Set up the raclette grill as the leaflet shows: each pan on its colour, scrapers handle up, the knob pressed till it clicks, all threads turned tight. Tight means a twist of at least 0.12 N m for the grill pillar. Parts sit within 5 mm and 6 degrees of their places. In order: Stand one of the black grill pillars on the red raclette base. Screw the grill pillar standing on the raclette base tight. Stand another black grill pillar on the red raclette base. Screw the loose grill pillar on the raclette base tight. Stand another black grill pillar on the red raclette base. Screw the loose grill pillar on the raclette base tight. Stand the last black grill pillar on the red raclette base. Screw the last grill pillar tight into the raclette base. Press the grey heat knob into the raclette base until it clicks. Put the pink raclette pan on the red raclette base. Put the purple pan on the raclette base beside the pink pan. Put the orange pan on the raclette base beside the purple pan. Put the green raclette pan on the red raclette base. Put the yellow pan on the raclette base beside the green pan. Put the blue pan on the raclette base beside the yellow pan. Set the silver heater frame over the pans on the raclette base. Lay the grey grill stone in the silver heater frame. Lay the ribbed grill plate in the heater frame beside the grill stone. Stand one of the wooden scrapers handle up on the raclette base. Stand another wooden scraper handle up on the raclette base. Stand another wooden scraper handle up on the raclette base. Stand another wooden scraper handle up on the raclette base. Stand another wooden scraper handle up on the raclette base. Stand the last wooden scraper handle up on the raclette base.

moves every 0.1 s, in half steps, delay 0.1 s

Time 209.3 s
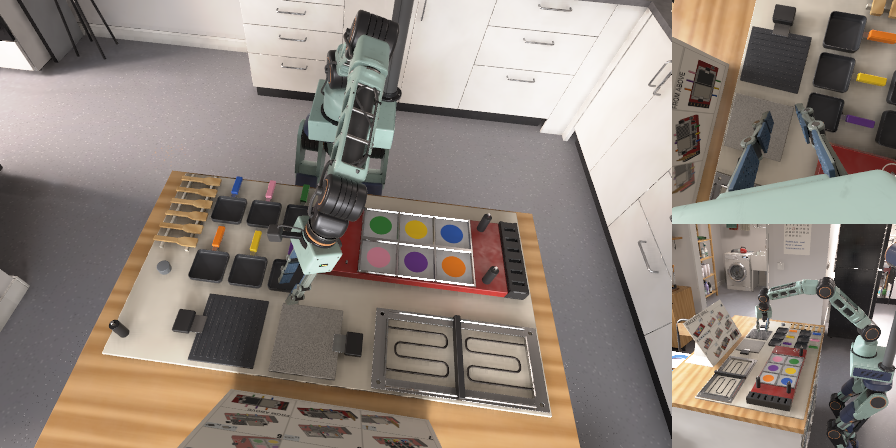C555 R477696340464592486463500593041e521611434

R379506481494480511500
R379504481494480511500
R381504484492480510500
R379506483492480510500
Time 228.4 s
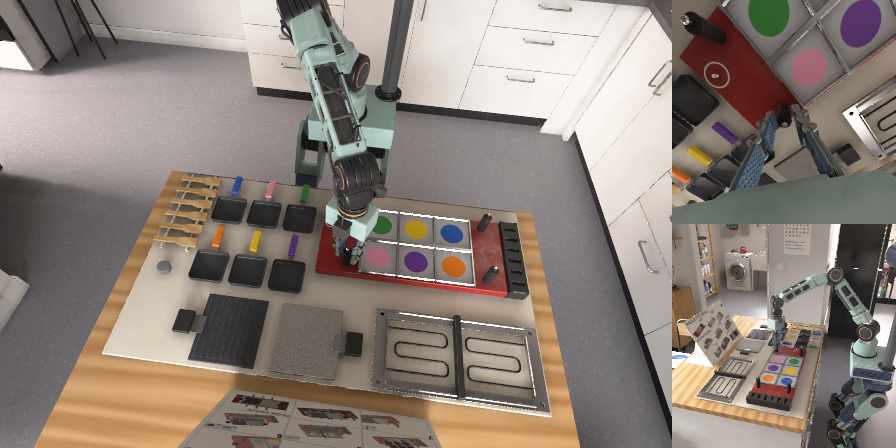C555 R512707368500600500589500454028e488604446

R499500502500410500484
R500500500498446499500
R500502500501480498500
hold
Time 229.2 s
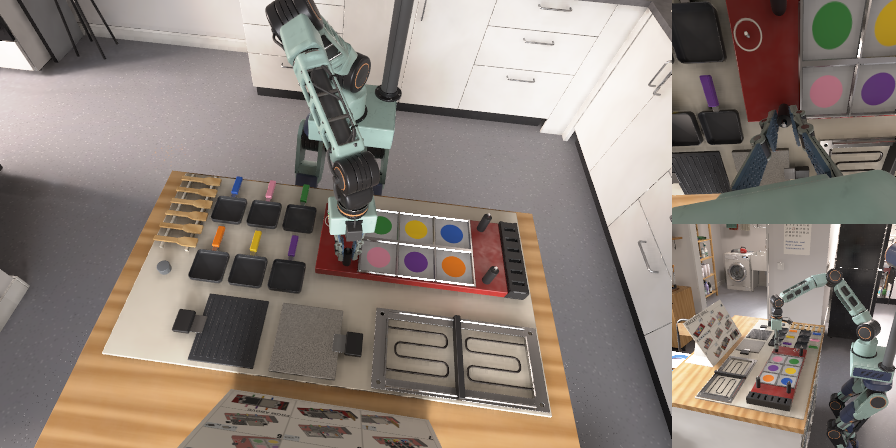C555 R512706368500600500600500508020e483607446

R500502500500576500500
R500502500500598500500
R500502500502612501500
R500502500502616501500
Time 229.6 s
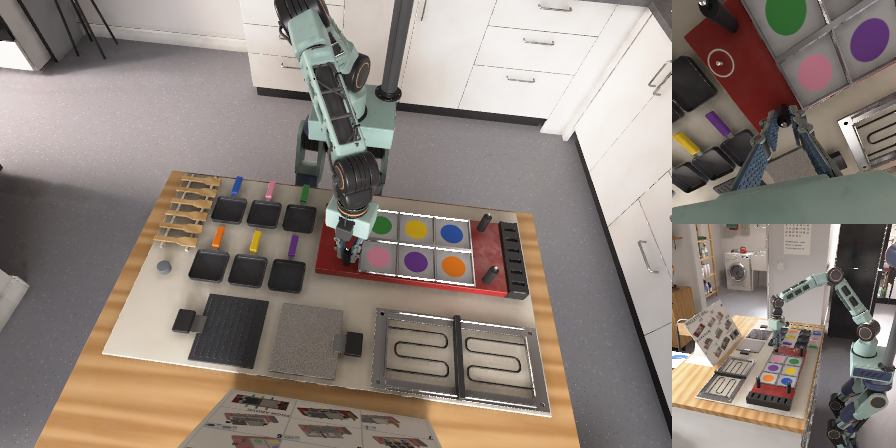C555 R512706368500600500587500451020e487605446

R500502500502618501500
R498502499502616501500
R497502501502616501500
R497502501502616501500
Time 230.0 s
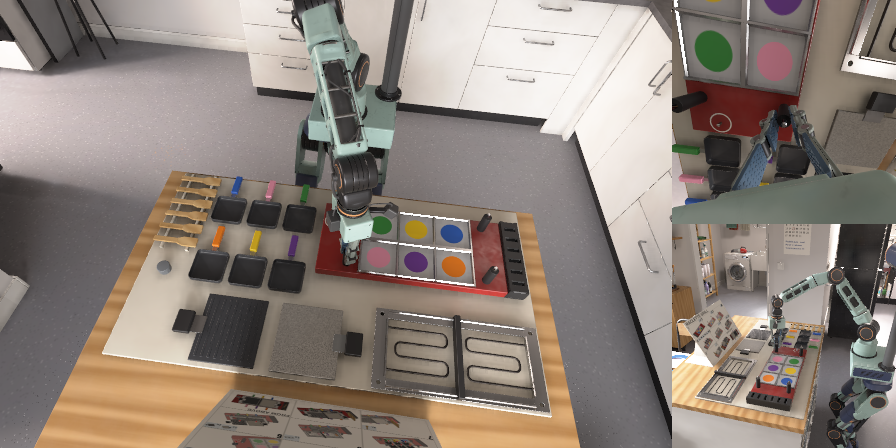C555 R512706368501600500516500401020e494602447

R499502502502616501500
R499502502504618501500
R499502502504618501500
R499504502504616501500
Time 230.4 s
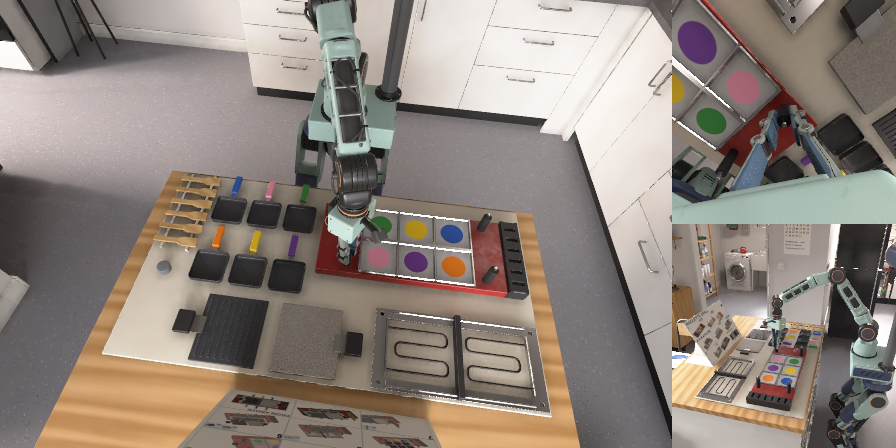C555 R512706368500600499433500425020e501600448

R499504502503616499500
R499504504503618499500e518498498
R499504504503618499500
R499504502503616499500
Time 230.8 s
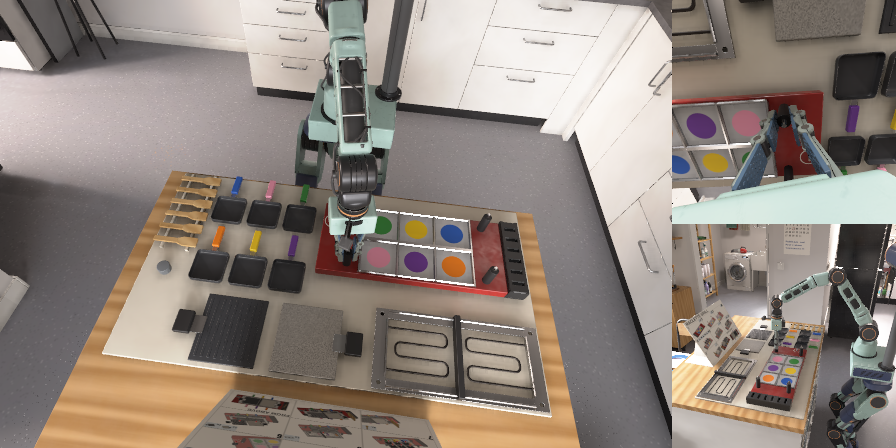C555 R512706368500600499400500505020e507599448

R501504503503616499500
R501504503502614501500
R501504503502614501500
R501504503502616501500
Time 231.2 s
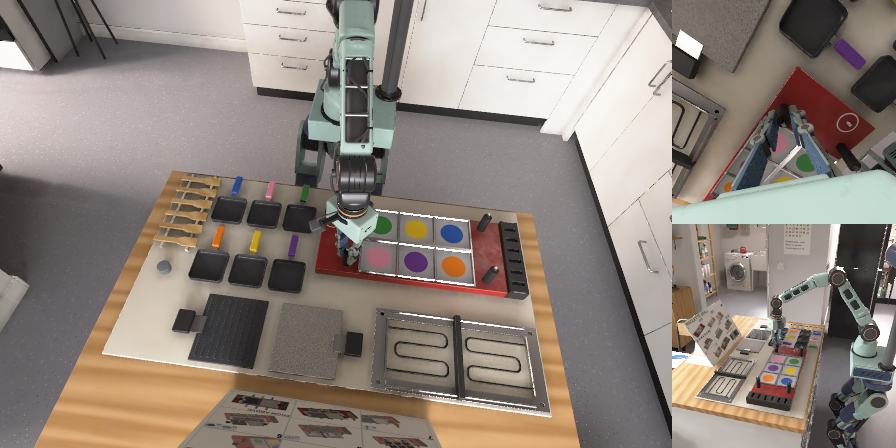C555 R512706368500600500441500581020e512598448

R501504503502616501500
R501504503502616501500
R502504501503618499500
R502504501503616499500
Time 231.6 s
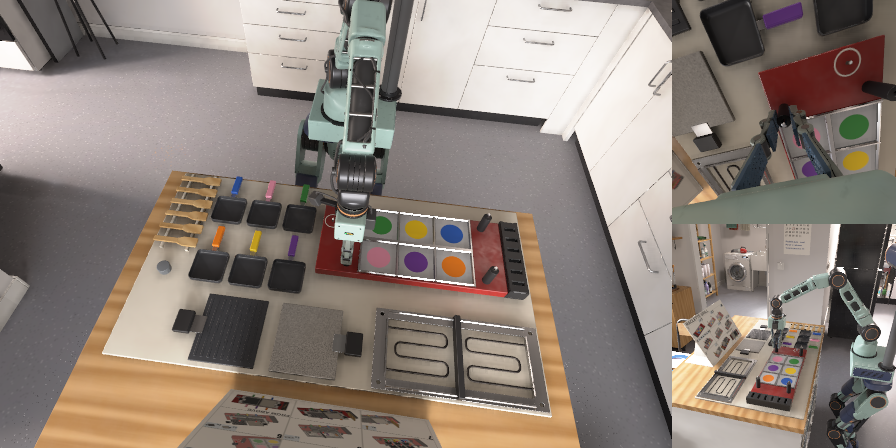C555 R512706368500600499525501597020e518599448

R502504501502616501500
R502504501502616501500
R500504500503614499500
R500504500503604499500
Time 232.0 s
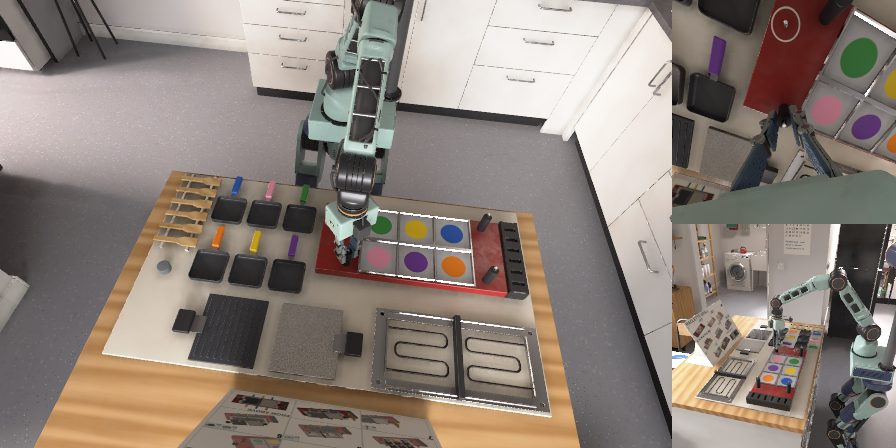C555 R512706369500600499591500541020e525599448

R500504500502586501500
R500504500502550501500
R500504500502518501500
hold
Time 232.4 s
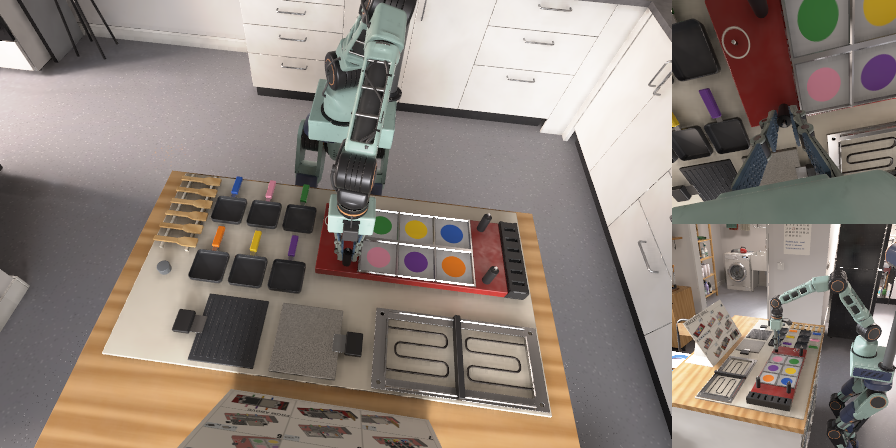C555 R512706369500600500599500490020e529600447

hold
R498504499502498501510
R498504499502498501508
hold
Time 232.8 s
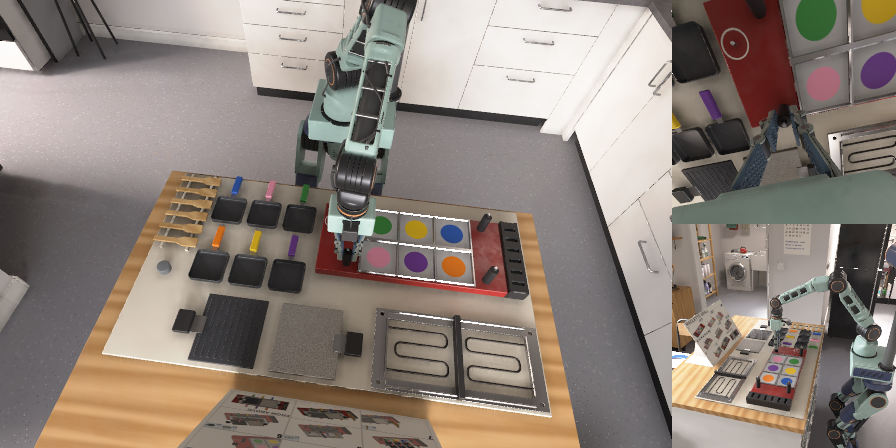C555 R512707368500600500599500489023e529601447

R502502501500498500500
R502500501500492500500
R502500501500462500500
R500500500500428500500
